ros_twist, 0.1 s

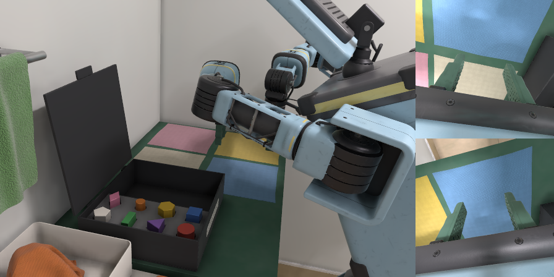R 353 -136 149, 0 0 -100, -31 95 0, 60. L 512 -87 142, 0 1 -100, -32 95 1, 60. Base. Camera -6 925 629, 45 -80 -40, -86 -51 6

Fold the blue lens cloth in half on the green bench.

right_twist: {linear: {x: 0.001, y: 0.001, z: -0.063}, angular: {x: 0.00, y: 0.00, z: 0.00}}
right_gripper: {position: 0.060}
left_twist: {linear: {x: 0.000, y: 0.000, z: -0.060}, angular: {x: 0.00, y: 0.00, z: 0.00}}
left_gripper: {position: 0.060}
cmd_vel: {linear: {x: 0.000, y: 0.000}, angular: {z: 0.00}}
